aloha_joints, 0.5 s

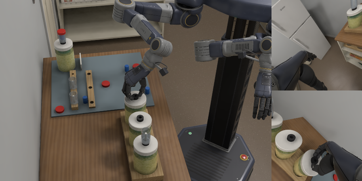R joints 42 101 -89 101 64 -93 97, 524 -216 1044, 1 0 -100, 79 -62 1, 23, tips 15 27 124, 24 63 126, 6 65 126, -10 40 66, -21 39 60. L joints -59 81 56 137 -78 -98 -50, 355 237 1084, 0 0 -100, -94 -34 0, 96, tips 15 12 123, 21 -106 124, 4 -106 125, -13 -107 122, -28 -104 102. Torso joints 587. Base. Camera 1526 430 2158, -62 -40 -67, -54 84 0
[-1.025, 1.418, 0.971, 2.393, -1.368, -1.712, -0.881, 1.00, 0.015, 0.012, 0.123, 0.021, -0.106, 0.124, 0.004, -0.106, 0.125, -0.013, -0.107, 0.122, -0.028, -0.104, 0.102, 0.738, 1.759, -1.557, 1.771, 1.110, -1.627, 1.689, 0.23, 0.015, 0.027, 0.124, 0.024, 0.063, 0.126, 0.006, 0.065, 0.126, -0.010, 0.040, 0.066, -0.021, 0.039, 0.060, 0.587, 0.000, 0.000, 0.000]

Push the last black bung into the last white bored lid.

[-1.025, 1.417, 0.974, 2.393, -1.366, -1.712, -0.881, 1.00, 0.015, 0.012, 0.123, 0.021, -0.106, 0.124, 0.004, -0.106, 0.125, -0.013, -0.107, 0.122, -0.028, -0.104, 0.102, 0.864, 1.739, -1.529, 1.837, 1.107, -1.430, 1.391, 0.06, 0.015, 0.037, 0.122, 0.023, 0.059, 0.124, 0.006, 0.060, 0.124, -0.010, 0.040, 0.061, -0.021, 0.040, 0.055, 0.587, 0.000, 0.000, 0.000]
